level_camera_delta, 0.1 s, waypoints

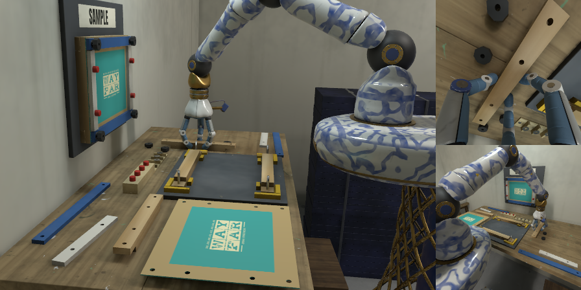R -54 364 1323, -1 100 0, -12 0 -99, 39, tips 0 -30 146, 23 14 146, -22 14 146. Base. Camera 384, 1 27 96, 100 -3 0

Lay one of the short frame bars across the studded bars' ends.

R501499500500500500478t500510497i490493496m510494496 B501500501
